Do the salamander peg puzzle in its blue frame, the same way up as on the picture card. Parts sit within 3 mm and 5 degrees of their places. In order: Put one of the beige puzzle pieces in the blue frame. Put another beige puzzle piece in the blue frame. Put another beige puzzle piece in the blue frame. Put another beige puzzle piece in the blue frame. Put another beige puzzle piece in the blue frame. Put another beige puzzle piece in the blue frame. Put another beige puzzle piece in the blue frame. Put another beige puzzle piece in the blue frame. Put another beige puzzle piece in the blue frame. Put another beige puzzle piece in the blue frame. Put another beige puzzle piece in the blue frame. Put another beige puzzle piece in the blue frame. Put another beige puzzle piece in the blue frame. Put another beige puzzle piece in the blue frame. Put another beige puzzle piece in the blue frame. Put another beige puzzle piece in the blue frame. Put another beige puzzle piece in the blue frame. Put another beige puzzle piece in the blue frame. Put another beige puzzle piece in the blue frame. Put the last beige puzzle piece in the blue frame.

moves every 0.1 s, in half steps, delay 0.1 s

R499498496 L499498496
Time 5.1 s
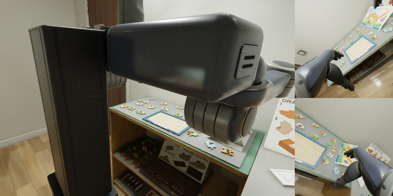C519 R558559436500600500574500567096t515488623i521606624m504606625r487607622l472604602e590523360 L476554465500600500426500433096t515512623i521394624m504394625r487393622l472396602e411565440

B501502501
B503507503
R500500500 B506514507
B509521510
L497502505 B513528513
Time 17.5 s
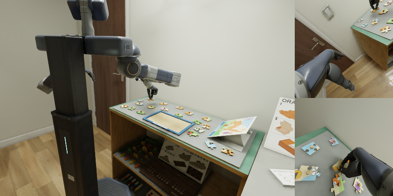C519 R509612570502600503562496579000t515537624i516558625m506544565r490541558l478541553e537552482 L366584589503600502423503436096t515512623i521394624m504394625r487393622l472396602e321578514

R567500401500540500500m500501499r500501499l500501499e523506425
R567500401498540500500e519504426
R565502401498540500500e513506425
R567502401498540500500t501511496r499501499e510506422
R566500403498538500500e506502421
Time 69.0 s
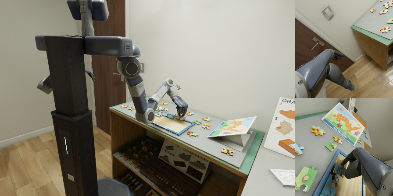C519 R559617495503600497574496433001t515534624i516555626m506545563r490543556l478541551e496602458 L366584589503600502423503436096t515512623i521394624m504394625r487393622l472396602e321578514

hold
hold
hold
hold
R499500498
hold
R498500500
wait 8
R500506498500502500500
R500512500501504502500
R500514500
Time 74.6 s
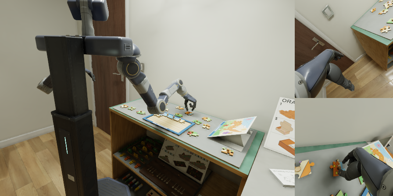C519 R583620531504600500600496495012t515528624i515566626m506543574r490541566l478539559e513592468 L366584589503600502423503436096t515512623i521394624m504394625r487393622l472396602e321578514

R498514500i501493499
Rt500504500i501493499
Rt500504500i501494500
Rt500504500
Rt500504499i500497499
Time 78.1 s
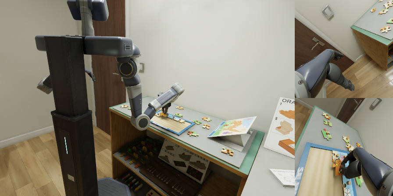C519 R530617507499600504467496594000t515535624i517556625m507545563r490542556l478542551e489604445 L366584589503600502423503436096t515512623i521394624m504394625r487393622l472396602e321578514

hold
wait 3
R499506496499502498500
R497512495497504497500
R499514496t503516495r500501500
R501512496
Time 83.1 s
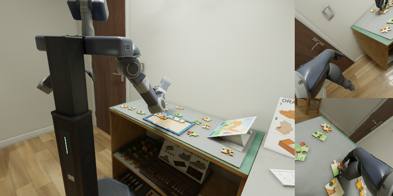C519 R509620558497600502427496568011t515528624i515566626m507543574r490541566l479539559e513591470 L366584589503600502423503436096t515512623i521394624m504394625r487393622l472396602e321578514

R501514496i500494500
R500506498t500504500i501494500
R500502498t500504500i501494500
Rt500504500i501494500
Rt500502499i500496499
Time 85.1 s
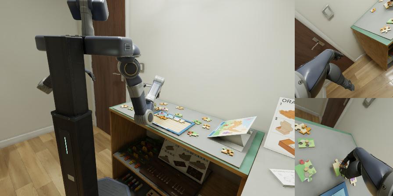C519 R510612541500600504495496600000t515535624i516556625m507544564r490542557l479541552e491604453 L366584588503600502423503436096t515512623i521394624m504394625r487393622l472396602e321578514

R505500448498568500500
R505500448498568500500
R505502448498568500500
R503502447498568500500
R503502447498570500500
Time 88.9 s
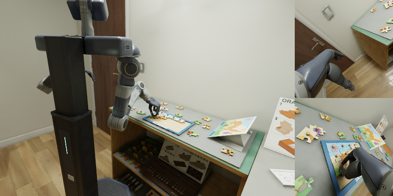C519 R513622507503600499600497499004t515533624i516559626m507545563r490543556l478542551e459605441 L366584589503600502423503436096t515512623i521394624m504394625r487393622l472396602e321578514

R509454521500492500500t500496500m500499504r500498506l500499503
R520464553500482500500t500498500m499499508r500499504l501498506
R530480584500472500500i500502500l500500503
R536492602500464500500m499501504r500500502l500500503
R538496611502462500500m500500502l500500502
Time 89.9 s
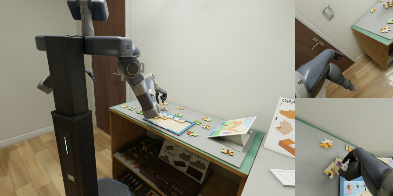C519 R528612551503600500588497547012t515528624i516566626m506543573r490541564l478540558e506596467 L366584589503600502423503436096t515512623i521394624m504394625r487393622l472396602e321578514

R536502608504462501500m500500501l500499501e539452556
R530510590504468501500
R524520566504476499500r500499501
R514528535
R503528511502496500500
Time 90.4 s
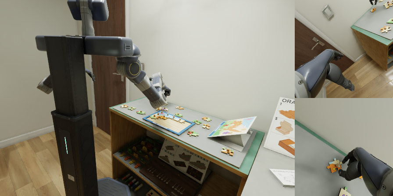C519 R536615578502600501569497572012t515528624i516566626m506543574r490541566l478539559e515585481 L366584589503600502423503436096t515512623i521394624m504394625r487393622l472396602e321578514

R500522500502498500500
R501512496
R501506496
hold
R500500498
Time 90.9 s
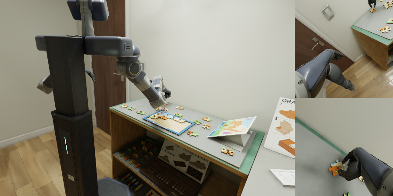C519 R537619579502600502568497574012t515528624i516566626m506543574r490540566l478539560e514586481 L366584589503600502423503436096t515512623i521394624m504394625r487393622l472396602e321578514

hold
R500500498
R500510498
R499522498t500504500i500495500
R499522498t500505500
R500514498i500494500
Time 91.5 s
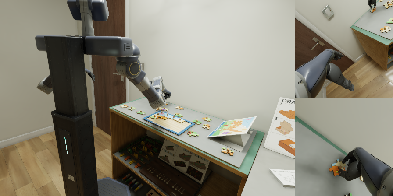C519 R537621580502600503568497574012t515528624i516566626m506543574r490540566l478539560e514586481 L366584589503600502423503436096t515512623i521394624m504394625r487393622l472396602e321578514

R501506496t500504500i500494500
Rt500504500i501494500
Rt500504500i501494500
Rt500501500i501497499
Rt500506498i501491497m500500498r500500499l501500499
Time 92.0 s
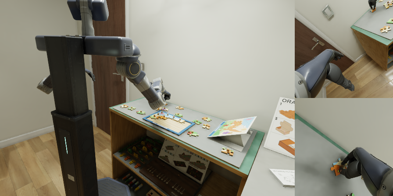C519 R537624579502600503568497574002t515534625i516558626m506543575r490540566l478539560e513587480 L366584589503600502423503436096t515512623i521394624m504394625r487393622l472396602e321578514

R500500498t501513495i502486494m500500497r500500497l501500497
R500498498t502518493i503483493
R500486498t502517494m500500497r500500497
R501472496t502517494m500500497r500500497l501501497
R502456486500504500500i502483493m500500497
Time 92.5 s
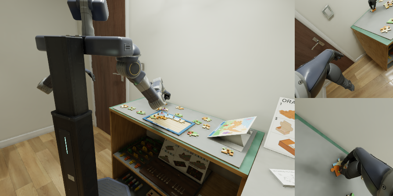C519 R537623579502600502568497574000t515535624i517556625m506543571r490540563l479539557e513587481 L366584589503600502423503436096t515512623i521394624m504394625r487393622l472396602e321578514

R502444469500508500500m500500497r500500497
R502456435500516500500m500500497r500501497l500500498e505512466
R505478402500526500500
R505492384500530500500t503517494m500500497r500501497l500500498
R505498375500532500500
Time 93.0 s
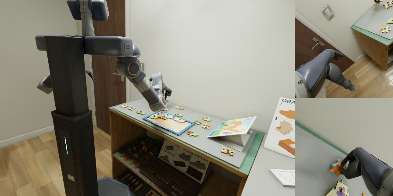C519 R537612566503600503576496564000t515535624i517556625m506544567r490540559l479540553e513590473 L366584589503600502423503436096t515512623i521394624m504394625r487393622l472396602e321578514

R506502373498534501500
R506502373498534501500t504517494m500501498r500501499l500501499e447538435
R506502373498534500500e435534438
R506502373498534500500e421532447
R504502373498534500500m500501499r500501499l500501499e408526456
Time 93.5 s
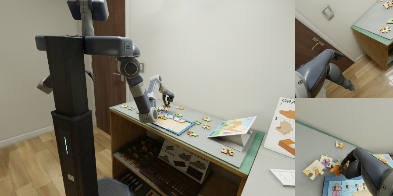C519 R539612532504600502593496538000t516535624i517556625m506544564r490541557l478541551e498602454 L366584589503600502423503436096t515512623i521394624m504394625r487393622l472396602e321578514

R504502373498534500500
R505504386498532501500
R504510404498526501500
R504518437498516500500
R502520468498508500500
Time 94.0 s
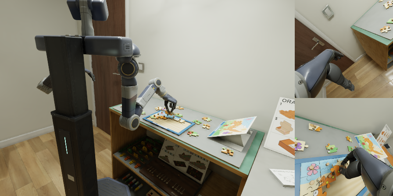C519 R540613501504600501600496509001t516535624i517556625m506545563r490542556l478542551e472606447 L366584588503600502423503436096t515512623i521394624m504394625r487393622l472396602e321578514

R501516488
R501510496
R500506498
hold
hold
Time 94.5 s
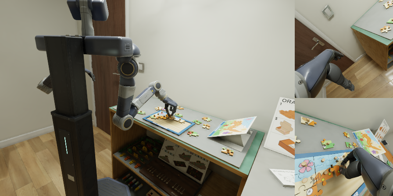C519 R540616497504600500600496505001t516535624i517556625m506545563r490542556l478542551e465606447 L366584589503600502423503436096t515512623i521394624m504394625r487393622l472396602e321578514

hold
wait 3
R501506496499510498500
R501512494499518496500
R501514496499512498500
R500512498
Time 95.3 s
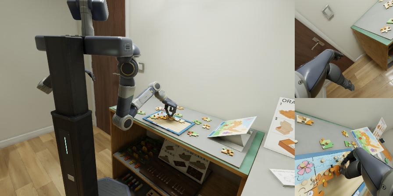C519 R540618497506600499600494499001t516535624i517556625m506545563r490542556l478542551e464606447 L366584589503600502423503436096t515512623i521394624m504394625r487393622l472396602e321578514

R500510498
R500508498
R501508496t505517494i502484494r499501500
R501508496
R500510498
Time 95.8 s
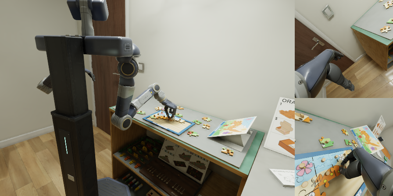C519 R540621497506600498600494497001t516535624i517556626m506545563r490542556l478542551e462605447 L366584589503600502423503436096t515512623i521394624m504394625r487393622l472396602e321578514

R500510500
hold
R502502499
hold
hold
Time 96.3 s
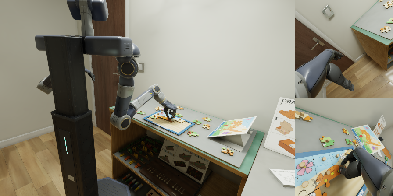C519 R540623497506600498600494497001t517535624i517556626m506545563r490543556l478542551e461605447 L366584589503600502423503436096t515512623i521394624m504394625r487393622l472396602e322578514

R500500498500494500500
R500500498500490500500t502513496i501488495
Rt501504499i500496499
R500498498502498500500t500499500i500501500
R501496496t500498500i500502500
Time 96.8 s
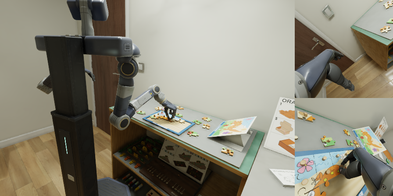C519 R540623497506600499600494502002t517534624i517557626m506545563r490543556l478542551e460605447 L366584589503600502423503436096t515512623i521394624m504394625r487393622l472396602e321578514

R501496496t500497500i500503500
R501488496t500496500i500504500
R500478500500498500500t499494500i499508500m500498504r500498503l500499504
R498464510498494500500t499496500m500499504r500499503l500499503
R491454527499486498500t499499500m500500506r500498507l501498506
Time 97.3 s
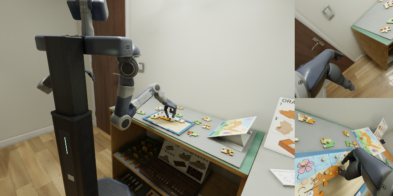C519 R540619497506600499600494503010t516528624i516563626m506544565r490542558l478541552e462605447 L366584589503600502423503436096t515512623i521394624m504394625r487393622l472396602e321578514

R477464558497468495500m500500503r500500504l501499503
R465482586496450493500i499500499m500498505r500500504
R461494605496440493500m500498504r500500502l500500502
R457498613496438491500m500500505r500500502
R454498614499436489500m500500502r500500502e565496511
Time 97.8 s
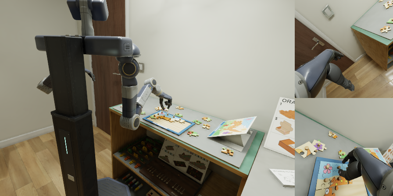C519 R532612519512599499590489543011t516528624i515566625m506542572r490541564l478539557e475606447 L366584589503600502423503436096t515512623i521394624m504394625r487393622l472396602e322578514

R457500613501436490500m500501502l501500502
R462504600501442490500r500499501
R466508584502452492500
R478516552503468495500r500499501
R490520522502484499500
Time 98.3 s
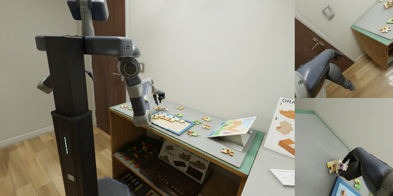C519 R522614547521598506555483582011t516528624i515566625m506543574r490540566l479539559e492604452 L366584589503600502423503436096t515512623i521394624m504394625r487393622l472396602e321578514

R499516506
R502510500
hold
hold
R501500496
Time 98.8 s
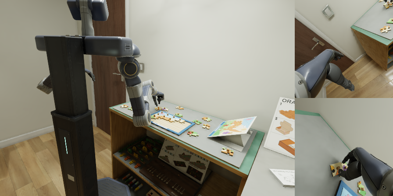C519 R522617549520598507552483584011t516528624i515566625m506543574r490540566l479539560e491604452 L366584589503600502423503436096t515512623i521394624m504394625r487393622l472396602e321578514

hold
hold
hold
hold
R502516499
R504532499t499504500i500497500
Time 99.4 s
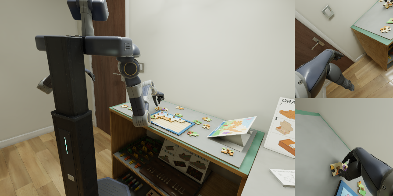C519 R522617549520598508552482584011t516528624i515566625m506543574r490540566l479539560e491604451 L366584589503600502423503436096t515512623i521394624m504394625r487393622l472396602e321578514

R504528499
R502516499t499504500i500496500
R502506499t500504500i500496500
Rt500504500i500496500
Rt500504500i500496500
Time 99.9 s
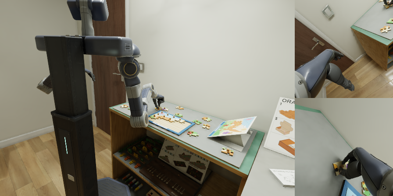C519 R522623549520598508552483584004t515533624i515562625m506543574r490540566l479539560e488605450 L366584589503600502423503436096t515512623i521394624m504394625r487393622l472396602e321578514

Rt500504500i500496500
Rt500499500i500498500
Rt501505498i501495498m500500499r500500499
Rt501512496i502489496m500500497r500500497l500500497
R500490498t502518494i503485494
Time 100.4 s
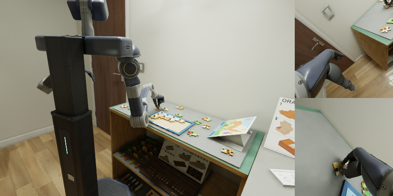C519 R522623549520598508552483584001t515535624i516559625m506544574r490540566l479539559e488605450 L366584589503600502423503436096t515512623i521394624m504394625r487393622l472396602e321578514

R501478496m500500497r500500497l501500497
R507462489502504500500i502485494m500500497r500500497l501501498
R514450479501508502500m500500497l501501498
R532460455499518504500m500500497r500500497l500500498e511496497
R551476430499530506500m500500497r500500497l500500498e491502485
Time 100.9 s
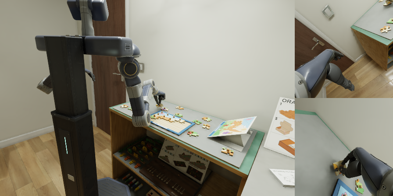C519 R525614546520598507556483581000t515537624i516558625m507544569r490540561l479540555e491604451 L366584589503600502423503436096t515512623i521394624m504394625r487393622l472396602e321578514

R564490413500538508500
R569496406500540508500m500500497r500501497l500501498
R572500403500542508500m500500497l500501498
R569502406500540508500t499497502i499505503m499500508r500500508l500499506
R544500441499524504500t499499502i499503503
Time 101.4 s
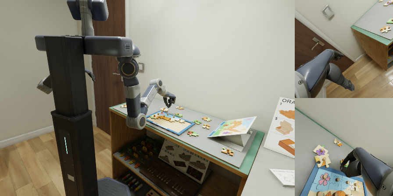C519 R542612521514599501583488555000t515542623i517553623m507544565r490541557l478541552e483605447 L366584588503600502423503436096t515512623i521394624m504394625r487393622l472396602e321578514

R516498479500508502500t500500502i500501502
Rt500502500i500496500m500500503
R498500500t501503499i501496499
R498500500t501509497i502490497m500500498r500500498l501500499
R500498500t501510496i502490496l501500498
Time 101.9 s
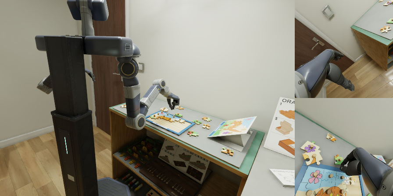C519 R546612516512599500587490549000t515542624i516554626m506543574r490540566l478539559e482606447 L366584589503600502423503436096t515512623i521394624m504394625r487393622l472396602e321578514

R496498509500498502500t500503498i500497498l500500499
R485500527498494508500t500492500i499507500m500500501r500500501l500500501
R470500552497490514500t500485500i498513500m500500502
R461500573494488515500t500487501
R457502578494486517500
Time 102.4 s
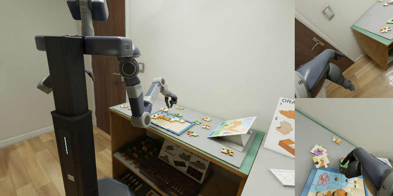C519 R541612525505600498584496554004t515533624i516561625m506544574r490540566l479539559e490604449 L366584588503600502423503436096t515512623i521394624m504394625r487393622l472396602e321578514

R462506569494488515500
R476510544496492509500
R489512520499496506500
R495508505
R498504500
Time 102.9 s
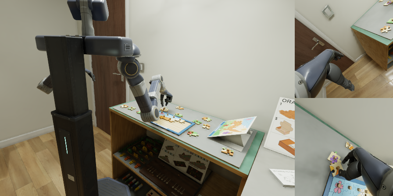C519 R534615539496600494580507560011t515528624i515565625m506544574r490540566l479539559e503600458 L366584589503600502423503436096t515512623i521394624m504394625r487393622l472396602e321578514

R500502498
hold
hold
R501500496
hold
hold
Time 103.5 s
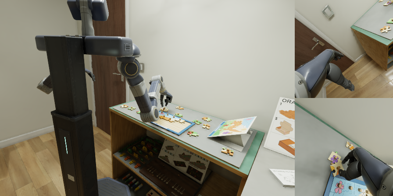C519 R534615539496600494580507560011t515528625i515565625m506544574r490540566l479539559e502600458 L366584589503600502423503436096t515512623i521394624m504394625r487393622l472396602e321578514

hold
R499516498
R497530495t500505500i500497500
R497528495t500506500i500496500
R499518498t500506500
Rt500505500i500496500
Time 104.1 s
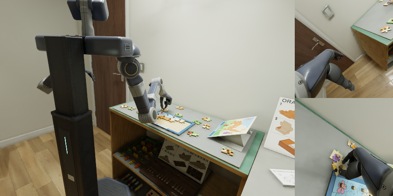C519 R533620538496600494580507560009t515530625i515564625m506544574r490540566l479539559e499601456 L366584589503600502423503436096t515512623i521394624m504394625r487393622l472396602e321578514

Rt500505500i500496500
Rt500505500i500496500
Rt500501500i500499500
Rt501507498i501493498m500500499r500500499
Rt501513495i502487495m500500497r500500497l500500497
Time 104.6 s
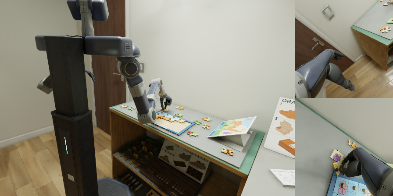C519 R533621538496600494580507560001t515536625i515560626m506544574r490540566l479539559e499601456 L366584589503600502423503436096t515512623i521394624m504394625r487393622l472396602e321578514

Rt502517493i503483493l501500497
R499492498i503484494m500500497r500500497
R501482496t502518493i503484494m500500497r500500497l501501498
R505468489500502500500m500500497l500500498e520492503
R512460478500506500500m500500497r500500497l500500498
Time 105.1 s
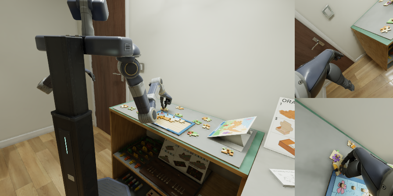C519 R533618538496600494580507560000t515537624i516559625m506544570r490540562l479540556e499601456 L366584589503600502423503436096t515512623i521394624m504394625r487393622l472396602e321578514

R530466454502516499500t502517494m500500497r500500497l500500498
R547480429503526497500
R557492414503532497500m500500497r500501497l500501498
R562498404503534497500
R565500401503536495500m500500497l500501498
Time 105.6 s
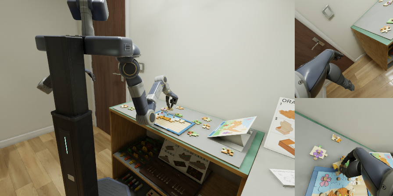C519 R544612521497600498591504542000t515537624i516559625m506544566r490540558l479540553e497602452 L366584588503600502423503436096t515512623i521394624m504394625r487393622l472396602e321578514

R567500400503536495500
R565500401501536494500m500501498r499501499l500501499e478504482
R562500404500536494500
R555504415500532494500
R545508431501524494500r500502499
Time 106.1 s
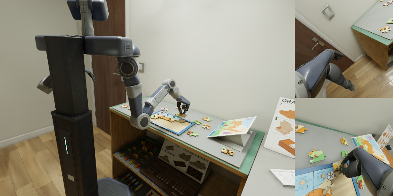C519 R560612497501600500599499512000t515538624i516559625m506545563r490541556l478542551e488604446 L366584589503600502423503436096t515512623i521394624m504394625r487393622l472396602e321578514

R527514457501514496500
R511518480500508500500
R504514493
R500508498499500498500
hold
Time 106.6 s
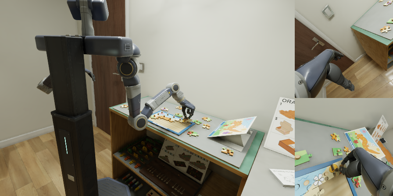C519 R567616487504600500600496499000t515538624i516559625m506545563r490543556l478542551e485605446 L366584589503600502423503436096t515512623i521394624m504394625r487393622l472396602e321578514

R500500500500500500500
R500500498
hold
hold
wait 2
R499506498499504498500
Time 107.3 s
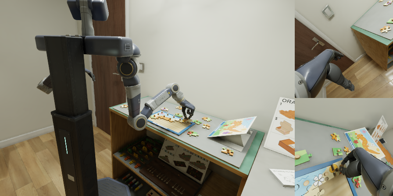C519 R567617487504600500600496499000t515538624i516559625m506545563r490543556l478542551e485605446 L366584589503600502423503436096t515512623i521394624m504394625r487393622l472396602e321578514

R497512497497506497500
R499514498
R500514498498502500500
R500510498t503517494
R500508498
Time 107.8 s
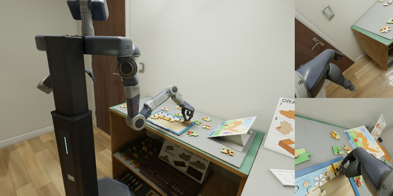C519 R567620487505600498600495496000t515538624i516559625m506545563r490543556l478542551e483605446 L366584589503600502423503436096t515512623i521394624m504394625r487393622l472396602e321578514

R499508498
R499508498
R500510498
R500512498
R500514500
